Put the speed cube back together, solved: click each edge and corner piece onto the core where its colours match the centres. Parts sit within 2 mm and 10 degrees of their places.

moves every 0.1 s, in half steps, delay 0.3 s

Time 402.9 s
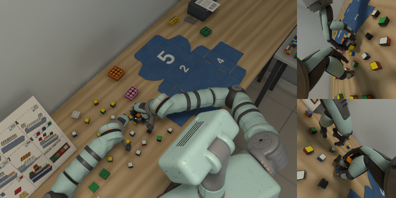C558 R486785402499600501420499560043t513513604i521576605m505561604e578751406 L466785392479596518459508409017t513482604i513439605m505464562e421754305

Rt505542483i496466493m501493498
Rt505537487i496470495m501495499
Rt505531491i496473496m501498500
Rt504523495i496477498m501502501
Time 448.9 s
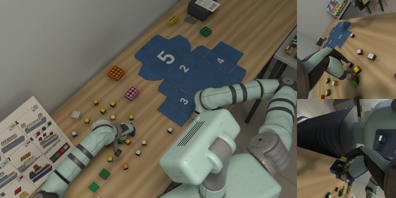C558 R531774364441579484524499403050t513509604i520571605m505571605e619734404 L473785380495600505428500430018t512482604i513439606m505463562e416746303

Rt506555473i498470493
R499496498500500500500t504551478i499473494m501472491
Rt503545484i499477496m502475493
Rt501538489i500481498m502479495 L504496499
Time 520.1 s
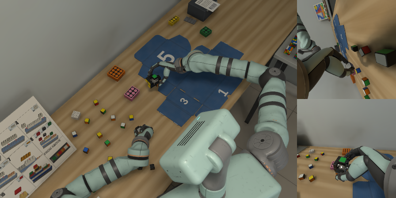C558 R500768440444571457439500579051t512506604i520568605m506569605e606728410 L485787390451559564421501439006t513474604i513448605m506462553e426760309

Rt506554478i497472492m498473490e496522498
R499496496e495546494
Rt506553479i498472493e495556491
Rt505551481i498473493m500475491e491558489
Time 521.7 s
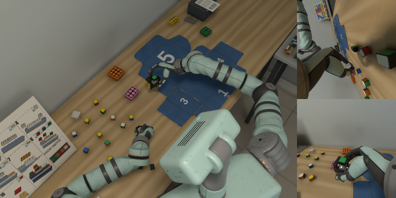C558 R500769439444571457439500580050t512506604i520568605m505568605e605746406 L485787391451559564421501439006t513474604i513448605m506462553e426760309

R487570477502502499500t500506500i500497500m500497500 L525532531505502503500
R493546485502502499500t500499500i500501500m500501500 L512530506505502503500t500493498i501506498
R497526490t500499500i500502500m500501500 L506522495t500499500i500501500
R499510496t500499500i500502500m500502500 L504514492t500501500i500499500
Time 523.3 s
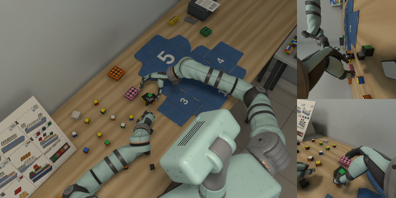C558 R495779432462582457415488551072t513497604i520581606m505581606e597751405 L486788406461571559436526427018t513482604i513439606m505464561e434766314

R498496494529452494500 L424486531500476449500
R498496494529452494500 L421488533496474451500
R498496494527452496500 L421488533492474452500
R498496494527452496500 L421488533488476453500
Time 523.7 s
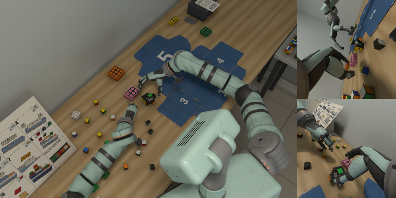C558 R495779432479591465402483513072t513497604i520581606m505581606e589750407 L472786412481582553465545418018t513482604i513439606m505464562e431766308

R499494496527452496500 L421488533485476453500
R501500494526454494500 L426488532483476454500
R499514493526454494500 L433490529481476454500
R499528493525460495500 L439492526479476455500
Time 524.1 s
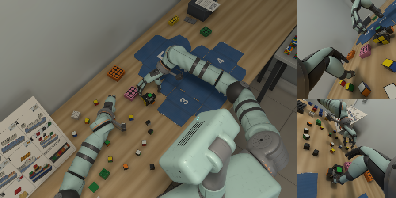C558 R495779432493598480405487473072t513497604i520581606m505581606e580746408 L454785420504589545499545411018t513482604i513439606m505464562e428763309

R501542494516474497500 L443492525477474456500
R503546497509486498500t500505500i500496500m500496500 L448492522479474458500
R503536497t500511500i500491500m500491500 L452494521480478460500
R500522497t500513500i500489500m500489500 L460496517483482467500
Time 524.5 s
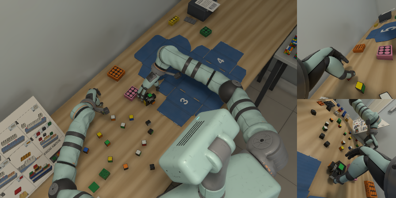C558 R495784432500600498418498443072t513497604i520581606m505581606e573745408 L440784426529589534530525408018t513482604i513439606m505464562e426754315

R500510497t500512500i500489500m500489500 L472496510492488481500
Rt500501500i500494500 L485496504496494493500
Rt501516499i500494500m500494499
Rt503536492i499485499m500485496 L502496499
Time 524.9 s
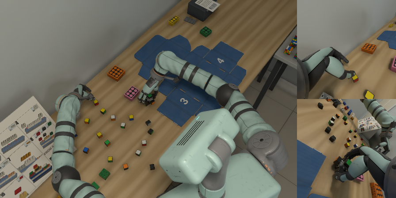C558 R495792432500600500420500439054t513506604i520573606m505573606e571748406 L430783431549583528547502412018t513482604i513439606m505464562e429748323

Rt505553480i498477496m499477493
Rt505551480i498476496m499477493 L500496497500500500500
Rt505551478i498473494m499474491 L502496496
Ri498472494
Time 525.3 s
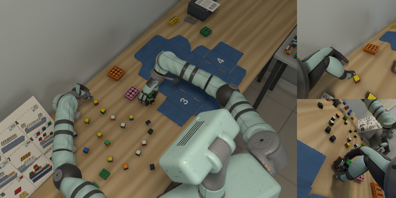C558 R495792432500600500420500440051t513508605i520571606m506571605e571748406 L429783431550582528549500413018t513482604i513439606m505464562e430747325

L499498498
R500494497 L497496500
R502486499t504547481i499474495m499475492
R502474496500502500500t504544484i499476496m499477494
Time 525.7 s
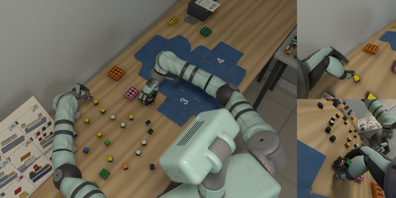C558 R495792432500600500420500440050t513509605i520571606m506571605e571748406 L429783431550582528549500413018t513482604i513439606m505464562e430747325

R501464492500510500500t503541486i499479496m499479494
R498464488501522502500t503539488i498480497m499480495
R495476484501538502500t503538489i498481497m499481495
R492490481498550501500t502536489m499482495
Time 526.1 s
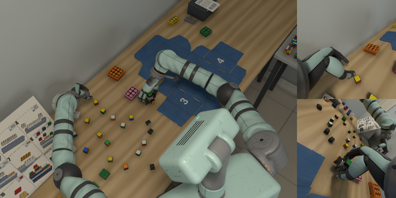C558 R495788431501600500419501441050t513509605i520571606m506571605e571747406 L428783431550582528549500413018t513482604i513439606m505464562e430747325

R492498478498554501500t502536490i499482497
R492498478500554500500t502538489i499480497m500481495
R492498478500556500500t504544484i499477496m500477493
R489498478498556501500t504548481i499475495m499476492
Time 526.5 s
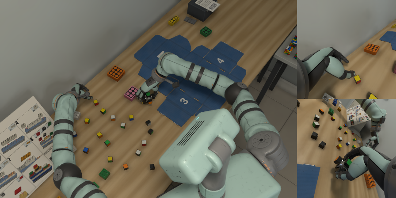C558 R493785428500600500405500469050t513509605i519571605m505571605e579748407 L428783431550582528549500413018t513482604i513439606m505464562e430747325

R491498476498554501500
R491498476500556500500t504547482m499476493
R492498478500556500500t504546483i498476496e488512494
R491498479500556500500t504545484i498477496m500478494
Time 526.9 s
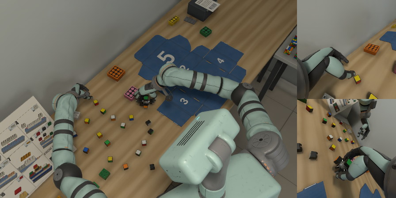C558 R491785424500600500401500511050t513509604i520571605m505571605e585749407 L428783431550582528549500413018t513482604i513439606m505464562e430747325

R489498478500556500500t504543485i498478496m499479494
R489496478500554500500t503542486
R492498478500552500500t503541487i499479497m499480495
R492498481500542500500
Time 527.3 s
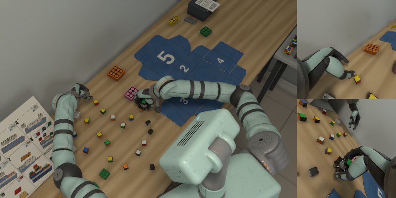C558 R489785419501600500414500552050t513509605i520571605m506571605e584750406 L428783431550582528549500413018t513482604i513439606m505464562e430747325

R495496484500526500500
R497496487500512500500
R498498491
R499498493
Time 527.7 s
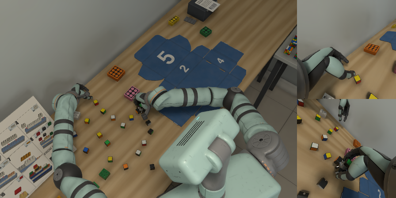C558 R487785415500600500437500578050t513509605i520571605m505571605e576752405 L428783431550582528549500413018t513482604i513439606m505464562e430747325

hold
hold
hold
hold
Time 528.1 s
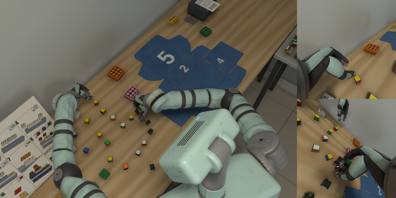C558 R486786413500600500439500580050t513509605i520571605m505571605e574753404 L428783431550582528549500413018t513482604i513439606m505464562e430747325

hold
R503496500
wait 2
R506508495 L509508492
R511518488500502500500 L518522488
R516520482 L523534484
R519518476 L523542484
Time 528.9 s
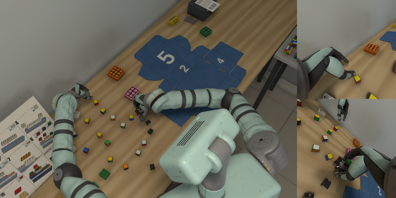C558 R486786414500600500439500579050t513509605i520571605m505571605e574753404 L428783431550582528549500413018t513482604i513439606m505464562e430747325

R516512479 L518538488
R515508483501500502500 L512530493t500497500i500504500
R510502487504500505500 L507518496t500495500i500506500
R508496488509500508500 L504508499t500495500i500506500
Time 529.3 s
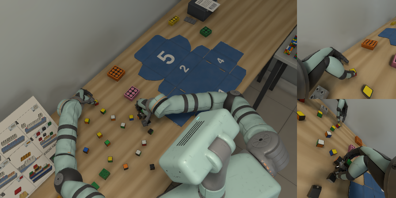C558 R489790410500600500440500580050t513509605i520571605m505571605e577756403 L432791429550582528549500413018t513482604i513439606m505464562e430752322

R510492487523500515500 L503502497t500495500i500506500
R513490484535500523500 Lt500496500i500506500
R516492479540500530500 L503494497t500496500i501506500
R515494477542500530500e536530481 L505490496501502502500t500499500i500503499
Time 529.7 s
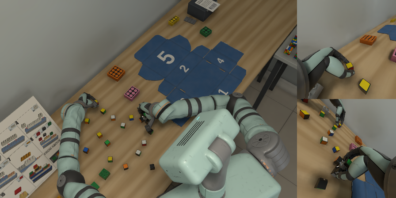C558 R491791408497600504440495580050t513509605i520571605m505571605e580758402 L434796428550582528549500413012t513478604i513444606m505464562e432754322

R514498479541500528500e529524482 L514476491505510506500t500495499i501506498m500500499
R513504481533500525500e525522483 L521462485507516512500t500491497i501509496m500500498e480490485
R511512486520500515500 L529460479510526518500t501488496i502511496m500500497
R508520488508500506500t504542485i498477496m500478494 L537466472512536521500
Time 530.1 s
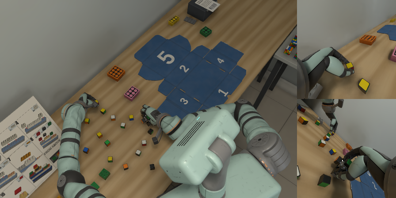C558 R494790405477592531445461574050t513509605i520571605m505571605e588765398 L434796428550582528548500412008t513476605i513448606m505464562e432755322

R505522493t505546482i498472495m499473492 L539476468513540525500t501488497m500500497
R503524495t506547479 L538484467513542528500
R503522497m499469491 L538488467513544528500t501489497m500500497
R503522500i498468494 L539490468513546528500
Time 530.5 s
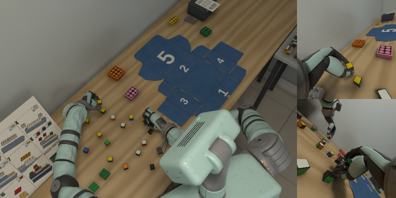C558 R495790402465581547451442565050t512512604i520575605m506575605e592769395 L440789424544586525530512405006t513475604i514449605m505464560e427753317

R501516502 L540492467514546527500
R500510503 L541492464516546526500m500500497
R497500505496500495500 L539492463516546526500
R495488509492500494500 L539492463516546526500
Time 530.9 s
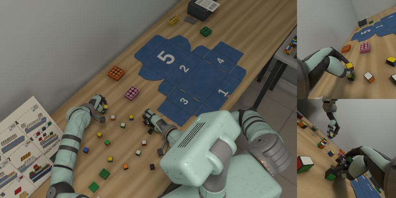C558 R496791401465581547452441565050t512515604i520577605m506577605e592769394 L448787416531592522493525403006t513475604i514449605m505464557e424754312

R491470515484500487500e484474521 L541492462516546526500
R490448519476496481500i497470495m498470491 L542492460516548526500t502489497i501510497m500499499
R493434523474484477500t506546480i497472496m498472492 L542492460517548525500
R498428533477472478500t505544482i497474496m498474493 L541496459517546525500
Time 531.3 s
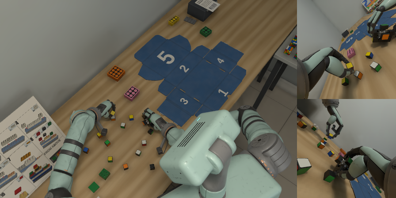C558 R495790402467584544450445567050t512513604i521575605m507575605e591769395 L456786408520595524455531416006t513475604i514449605m505464554e423755308

R502432540482460481500t505542483i498475496 L541498459517546525500
R504442546486450486500 L541498462519546523500
R505458547489448486500t504541484i499475497m499475494 L539500463521544522500
R504472549490448485500 L538500464522544524500
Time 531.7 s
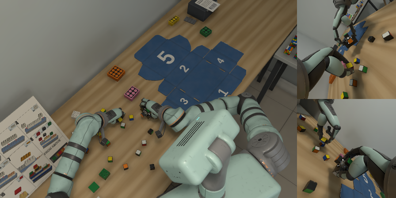C558 R494778408478594525435467568050t512512604i520574605m506574605e589755404 L465785400510594532424528442007t513475604i513449605m505463553e422756305

R504492549492448484500 L535502464522544524500
R504510549493448485500 L533502465522544521500
R502528547495446484500 L527500470518536516500
R501540546499448483500 L519500479513524513500
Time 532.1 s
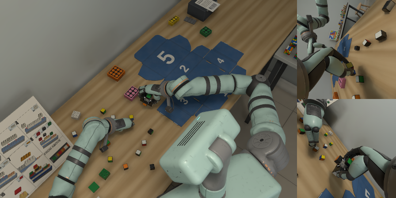C558 R494769418484598508410482540050t512512604i521574605m506574605e596737410 L474785392506590544405518476007t513475604i513449605m505463553e422758303

R499540534500458487500 L511500488506512508500
R501532520500470490500
R502516509501484494500
L500496497499500498500
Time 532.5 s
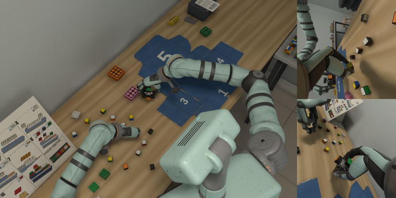C558 R495775429496600500400496502050t512512604i521574605m507574605e591734411 L479786387507584555400506504007t513475604i513449605m505463553e422759301

hold
hold
R502498499
hold
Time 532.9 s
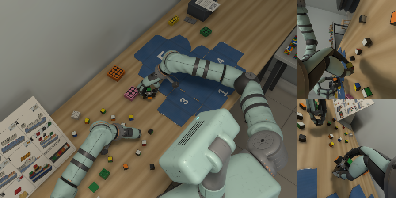C558 R495780432500600499401500487050t512512604i521574605m507574605e586736411 L480786386508583555400505506007t513475604i513449605m505463553e422759301

L500500500
hold
hold
hold
R504518499 L524494498
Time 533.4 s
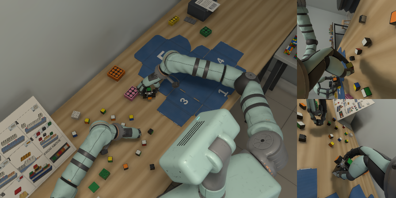C558 R495780432500600500401500488050t512512604i521574605m507574605e586736411 L480786386508584554400506506007t513475604i513449605m505463553e422759301

R504540499501502502500t504533491i498482499m499481497 L556494499
R504546499t501512499i499494500m499493500 L584504499
R504544499501502502500t500499500i500501500m500501500 L598514497501502502500
R503530500i500502500 L589526492504506505500
R502512499t500500499i500502500m500502500 L568534488505510506500
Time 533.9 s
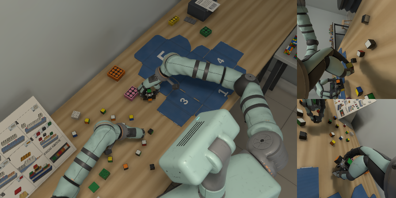C558 R495784432500600500401500488050t512512604i521574605m507574605e586739410 L485786386508583555400506506007t513475604i513449605m505463553e424760304

R500502497503500500500t500499500i500502500m500502500 L540532488505510506500
R499498496507500499500t500495500i500505500m500506500 L517528489504508505500t501491498i501508498
R499498493521500501500t501486500i500509500m500510500 L504520489t500497499i500503499
R501498492534500503500t501491500i499506500m499507500 L500510490t500501500i500499500
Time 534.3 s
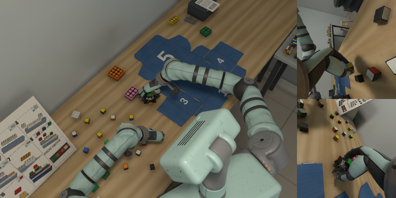C558 R496792432499600500401499489055t512509604i521576605m507576606e586743409 L504792386507583556401502510007t513475604i513449605m505463553e432766311

R502498490545500505500t501495500i499501500m499502500 L499504493t500502500
R500498487552498504500t500501500i499497500m499497500 L499496496t500502500i500498500
R500500487553498505500i500496500m500496500 L499480493t500503500i500498500
R498500488553498505500t500504500i500498500m500499500 L496464493500498500500t500505500i500494500m500500501
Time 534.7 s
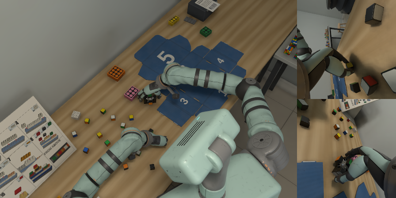C558 R496792432498599515401500489073t512499604i521584605m506585606e589743409 L506797384508582557401500513008t513476604i513448605m505463553e434768310

R498500491549498506500t500509500i500494500m500495500 L484456500497490500500i500494500m500501504
R499498493542500504500t500513500i500489500m500490500 L469454510494480499500i500495500m500500505e484480505
R501498494528500503500t500512500i500489500m500489500 L446464526492466499500m500500505
R500498497514500501500t500505500i500489500m500489500 L430476541489454496500m500500505
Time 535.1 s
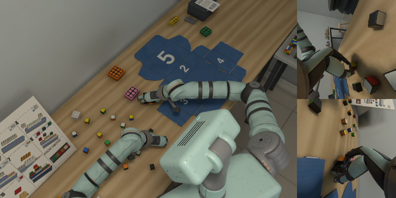C558 R495792431494585553401500488069t513500604i520580605m506582606e594748407 L506793383507582557401500513013t513479604i513445606m505463553e432767310

R502498499506500501500t500501500i499500500m500500499 L423484548488448494500m500500504
R502496499t501521497i499492499m499493498 L424490546491450495500m500500502
R502492499t504541489i499483498m499484496 L438494538492460496500m500500502
R500484497t506551479i498474495m499476493 L455494527495470497500
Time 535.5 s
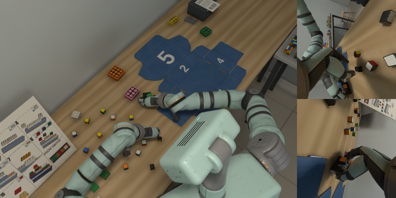C558 R495792431491571570401500488053t512507604i520572605m506573606e595755404 L494786388495585552401502488018t513482604i513440606m505463559e428762310

R502466496499498498500i498473495m499475493 L476496512499484498500
R505448493493494498500t505550478i498470494m499473492 L494498502500494500500
R507440484482484494500
R512440477471474490500 L503496497
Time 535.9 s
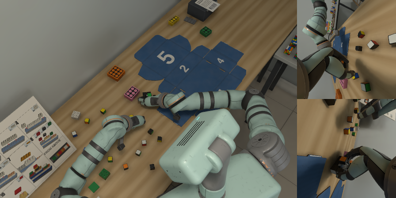C558 R495791430491571570401500487050t513510604i520573605m505573605e595754404 L480785397484589542409504458018t513482604i513440606m505463562e427759310

R516440472464466491500t505549478i498471494
R518442468463464489500t505546481i498473495m500476493
R518446465467460488500t505544483i498475496m500477494
R520452461473456489500t504542485i498476496m500478495
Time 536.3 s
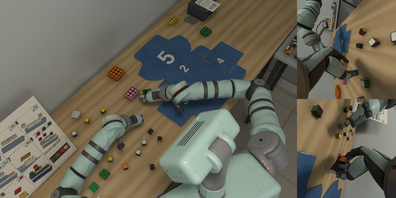C558 R497780427487579560403502476050t512510605i520572605m505573605e598741409 L479785397483589541411504455018t513482604i513440606m505463562e427759310

R520458455478452489500t504541486i498477497m499479495
R522466454487448493500t504540486
R522482451496448501500t504539487
R524496450504448507500t504540486m500479495
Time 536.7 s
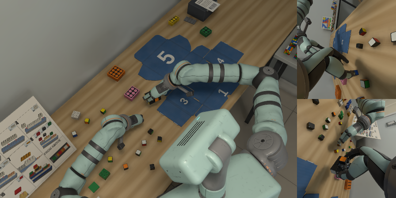C558 R501769419481592534415501447050t512510605i520573605m506573605e600727411 L479785397483589542411504455018t513482604i513440606m505463562e427759310

R525508451510450515500t504541485i499476496m500478495
R525518454511454522500t504542485
R524526460511458530500
R522532464512462534500
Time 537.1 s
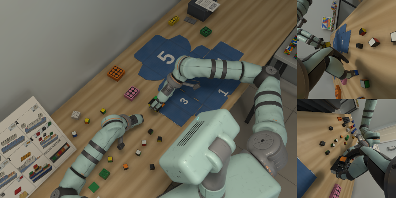C558 R505765408470593521442500419050t512510605i519573605m505573605e602728411 L479785397483589542411504455018t513482604i513440606m505463562e427759310

R519532466511466535500
R516528469510472531500
R512518477506482521500
R507508484503490510500
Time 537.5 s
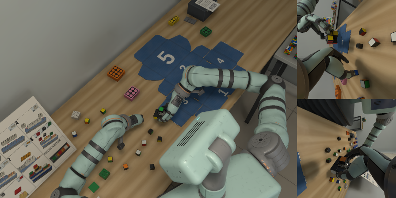C558 R510770399445582516471499404050t512510605i520573605m506573605e610738407 L479785397483589542411504455018t513482604i513440606m505463562e427759310

R504502489
R502498493
hold
hold
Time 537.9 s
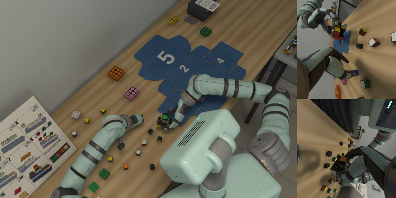C558 R512775394430571510486500401050t512510605i520573605m506573605e615746402 L479785397483589542411504455018t513482604i513440606m505463562e427759310

R507510496
R516526497500498497500
R524542498499496496500
R526552497499496496500
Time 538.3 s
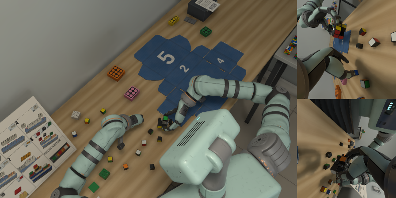C558 R512775394430571510486500401050t512510605i520573605m506573605e615746402 L479785397483589542411504455018t513482604i513440606m505463562e427759310

R511550488499496496500
R493540482
R484526480
R480514478502500499500
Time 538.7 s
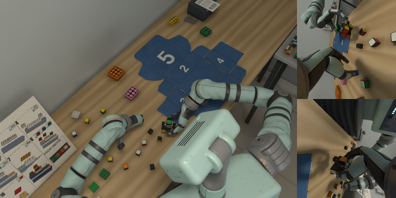C558 R517784393431572508489500401050t512510605i520573605m506573605e618750399 L479785397483589542411504455018t513482604i513440606m505463562e427759310

R482506481
R487500487503500497500
R488492489508500488500
R487486487516500479500
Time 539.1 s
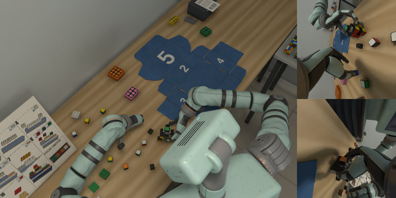C558 R514792390432573507490500401050t512510605i520573605m506573605e615755398 L479785397483589542411504455018t513482604i513440606m505463562e427759310

R483482485523500468500
R482480484530500460500
R480480482534502457500
R479482481534502457500
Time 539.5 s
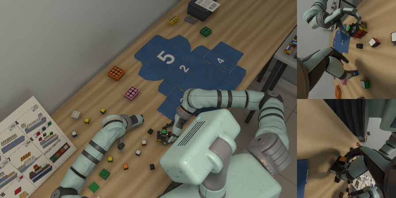C558 R511791387439578512490508401050t512510605i520573605m506573605e610752402 L479785397483589542411504455018t513482604i513439606m505463562e427759310

R476484481533504455500
R476488481530504455500
R477492485522504461500
R481494492511504466500
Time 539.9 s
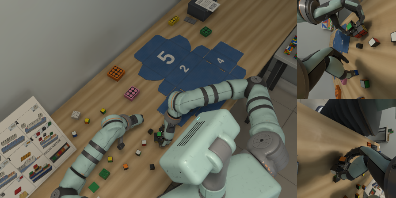C558 R508788385465588533496534406050t512510605i520573605m506573605e591739410 L479785397483589542411504455018t513482604i513440606m505463562e427759310

R489496506488502479500
R495498517468500492500
R503500516470500498500t504541485m499479495
R502500509482500500500
